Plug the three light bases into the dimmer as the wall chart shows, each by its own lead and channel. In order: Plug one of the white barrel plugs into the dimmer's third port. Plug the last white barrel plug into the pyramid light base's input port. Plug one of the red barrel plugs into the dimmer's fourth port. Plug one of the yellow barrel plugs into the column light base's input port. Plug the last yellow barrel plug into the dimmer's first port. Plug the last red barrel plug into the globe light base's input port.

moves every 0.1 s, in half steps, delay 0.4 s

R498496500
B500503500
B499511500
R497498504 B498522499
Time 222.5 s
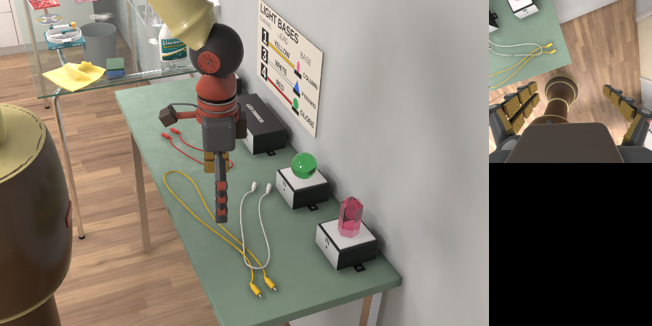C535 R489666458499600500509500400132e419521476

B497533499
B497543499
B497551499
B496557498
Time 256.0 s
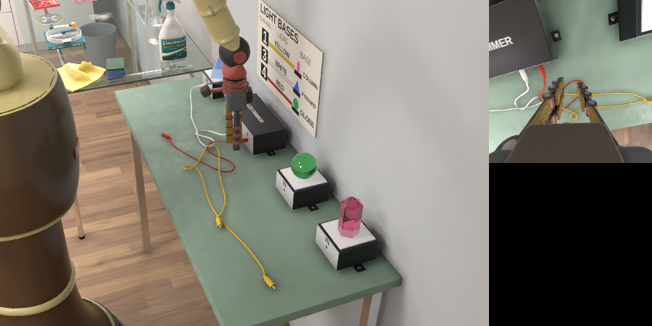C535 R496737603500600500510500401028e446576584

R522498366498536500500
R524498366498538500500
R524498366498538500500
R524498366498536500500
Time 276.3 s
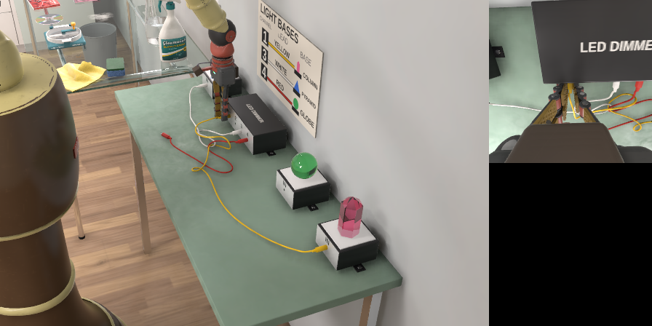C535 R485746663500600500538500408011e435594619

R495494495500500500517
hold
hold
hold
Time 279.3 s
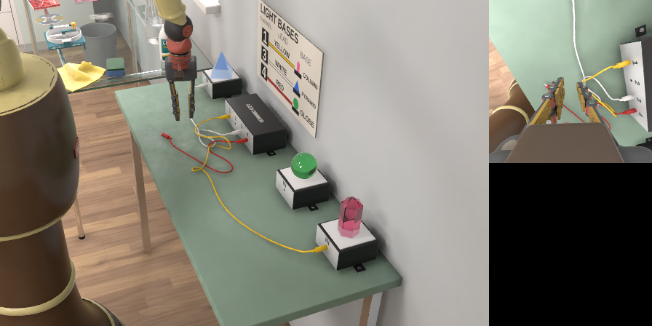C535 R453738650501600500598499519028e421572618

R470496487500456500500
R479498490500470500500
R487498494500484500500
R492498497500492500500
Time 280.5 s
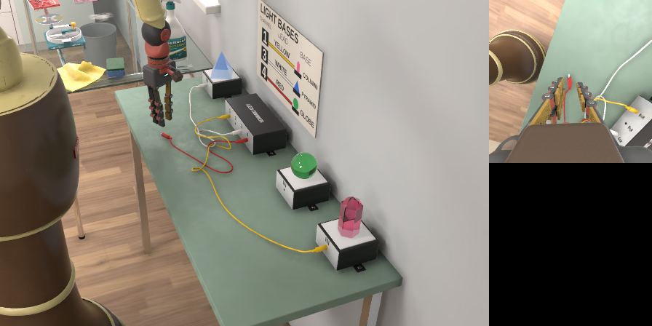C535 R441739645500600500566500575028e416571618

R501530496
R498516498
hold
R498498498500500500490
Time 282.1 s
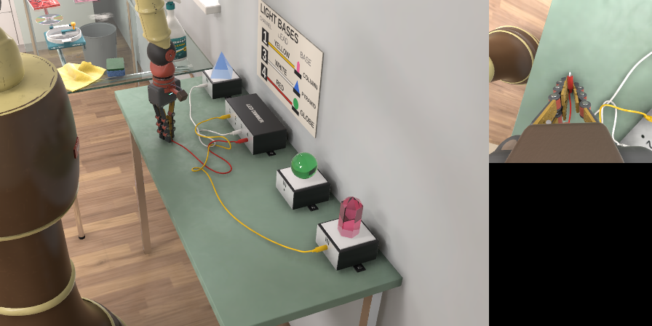C535 R443752642500600500566500575011e421582620

hold
R503474492500508500500
R513450482500518500500
R531434463500534500500
R547438439500546500500
R564458419500556500500
R576482409500560500500
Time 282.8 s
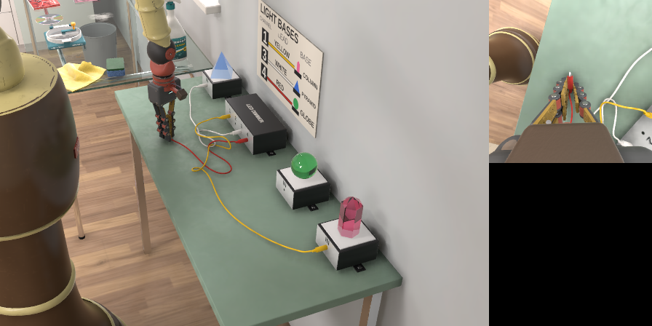C535 R444747641500600500570500571011e421577617

R579498404498562502500
R581498406498562500500
R579496404498562498500
R577496403498562498500
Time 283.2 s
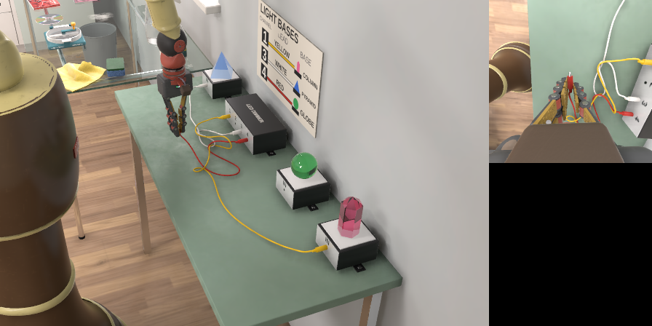C535 R456739626500600501591500541011e428570605

R579496402498564500500
R579498404498564500500
R581498404498562498500
R579498404498562498500
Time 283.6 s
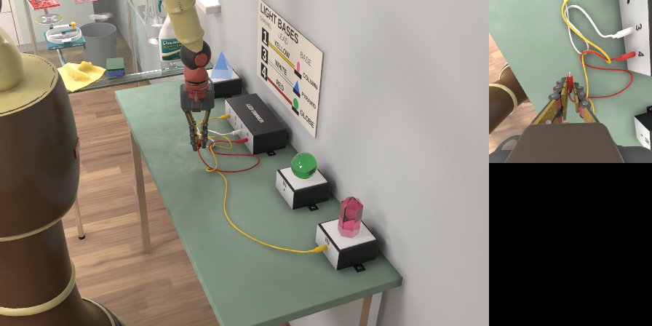C535 R473739607500600501600500497011e439571590

R579496404500562500500
R579496404500562500500
R579496406498562498500
R576498411498560498500
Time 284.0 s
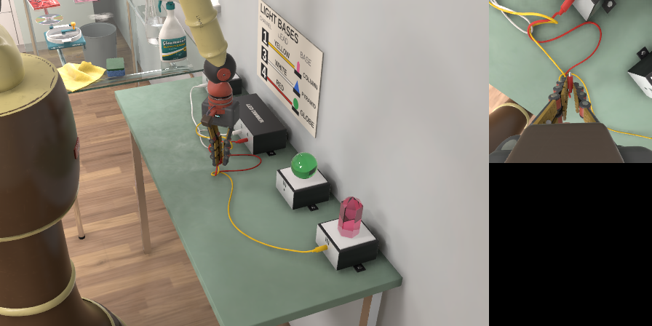C535 R490739587500600500588501453011e447574575

R566508432498550500500
R556518459498540500500
R539526484498528498500
R528524503498518498500
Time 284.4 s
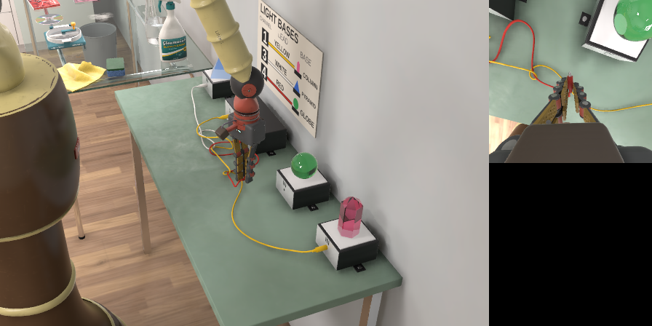C535 R506739568499600501560501420011e453579562

R515516507
R506506503500504498500
R500500500
hold
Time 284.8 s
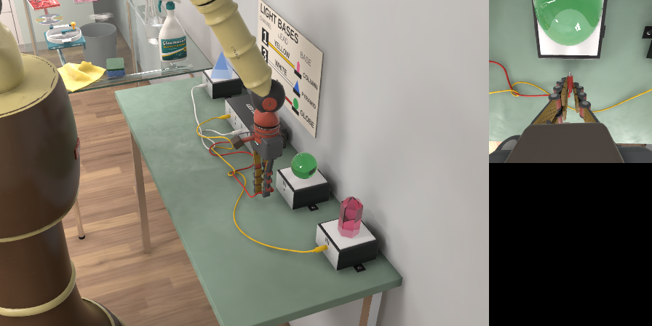C535 R516745563499600500540500408011e457587559

hold
hold
hold
R498496500
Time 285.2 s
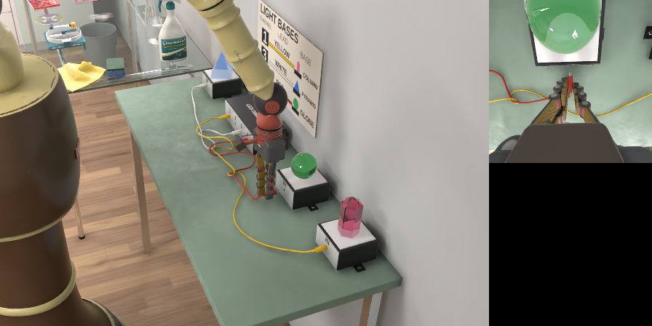C535 R517746564500600500538500408011e457589559

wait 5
R507498505
R514498511
R518498511
R515496507
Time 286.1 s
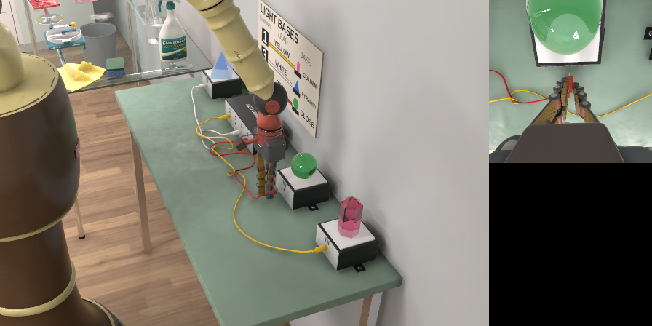C535 R517746564500600500538500408011e457589559

R516494503
R513494504
R517494505
R519496507
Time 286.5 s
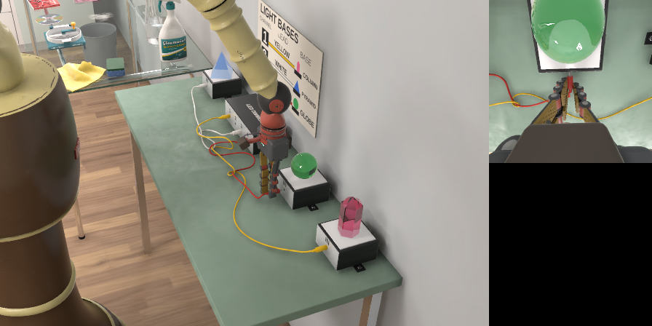C535 R520746566500600500538500408011e458591561

R517496505
hold
hold
R502494500
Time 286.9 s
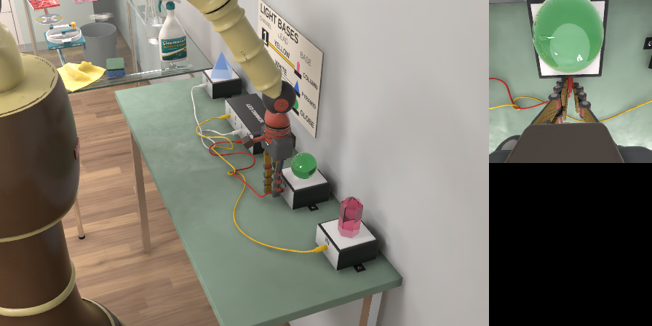C535 R522746566499600500538500408011e459593561

R494496497
R492494497
hold
hold
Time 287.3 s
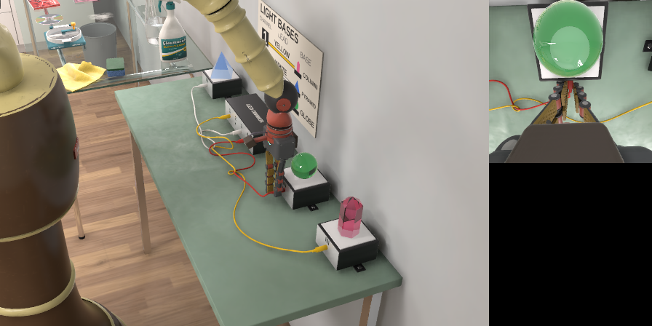C535 R523746567499600500538500408011e459593561

R494494497500500500517
hold
hold
hold
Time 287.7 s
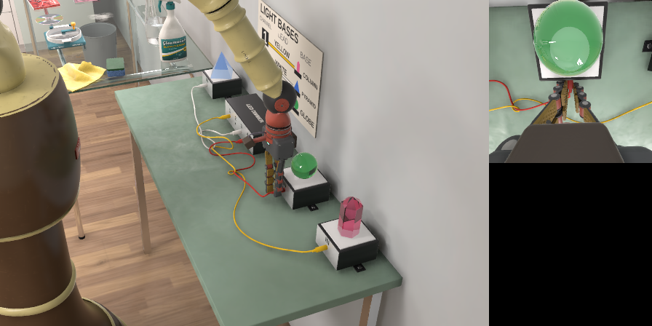C535 R522746567500600500538500408011e459592561

hold
R496496497
hold
hold
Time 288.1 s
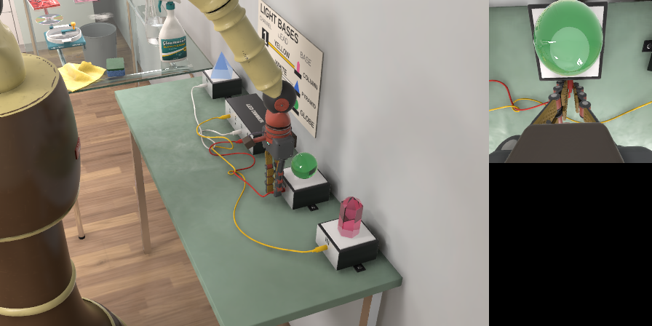C535 R522746567500600500538500408013e459592561

hold
hold
hold
hold
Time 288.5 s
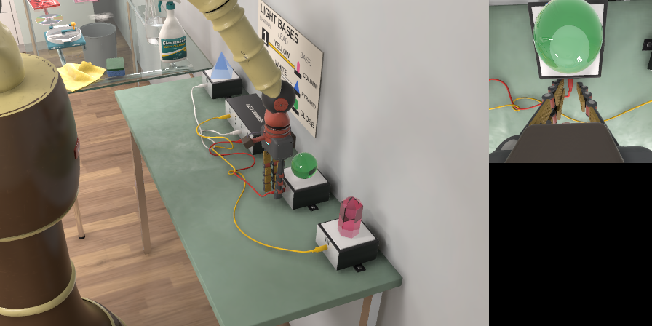C535 R522746566500600500538500408028e459592561

R489474494
R479450490
R470428487
R458418483
R445408477
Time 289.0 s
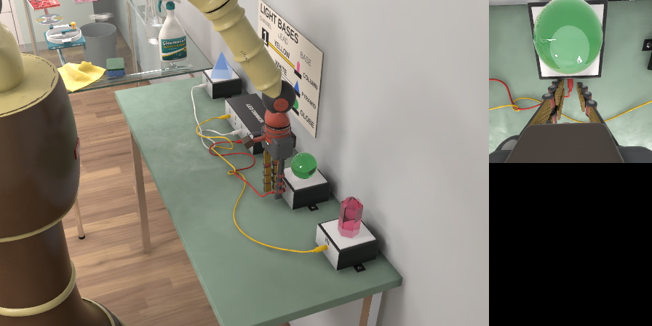C535 R521745566500600500538500408028e458590561

R434402473
R432408472
R440418474
R455440480
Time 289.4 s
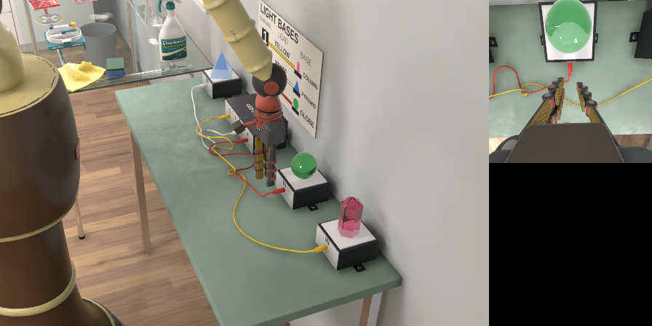C535 R513729563501600500538500408028e452573559

R470458487
R483478493
R492488497
R496494497
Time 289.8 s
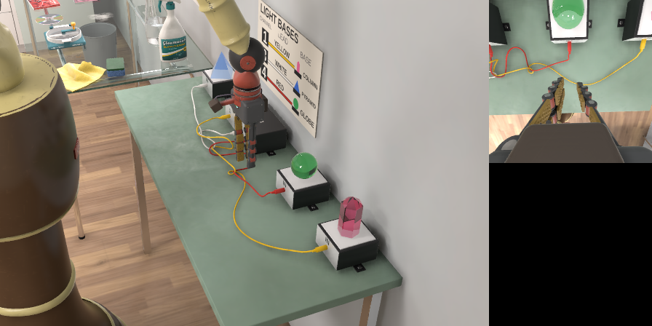C535 R501713558501600500538500408028e442556555

hold
hold
hold
hold
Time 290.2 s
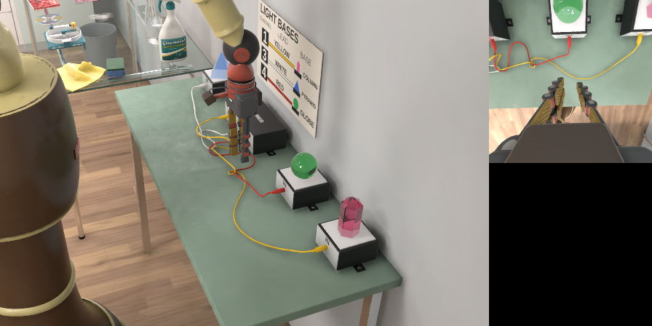C535 R499710558500600500538500408028e440553555

hold
hold
hold
hold
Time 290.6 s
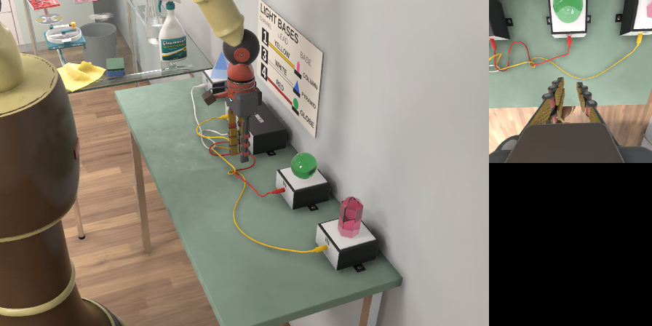C535 R499710557500600500538500408028e440553555

hold
hold
hold
hold
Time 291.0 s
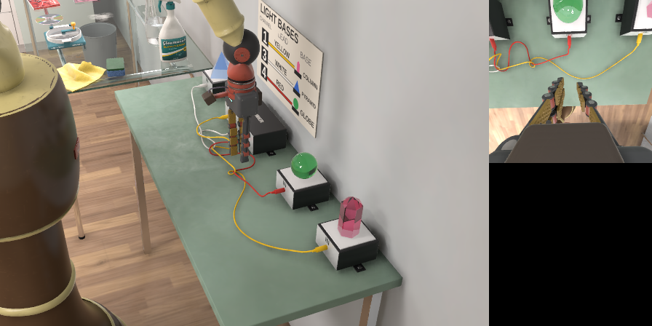C535 R499710557500600500538500408028e440553555

done
